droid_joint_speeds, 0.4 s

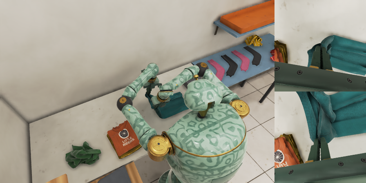R joints 115 4 -87 110 -128 105 78, 416 81 954, 26 14 -96, -6 -99 -16, 5. L joints 107 14 -80 82 141 -139 -63, 552 70 954, 0 15 -99, -5 -99 -15, 3. Torso joints 210. Base. Camera -193 434 1914, 62 -23 -75, -42 -91 -6

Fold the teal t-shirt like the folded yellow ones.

[0.00, 0.03, 0.00, 0.03, 0.00, 0.00, 0.00, 1.00, 0.01, -0.03, -0.01, -0.02, 0.01, 0.00, 0.01, 1.00, 0.000, 0.000, -0.026, 0.002]
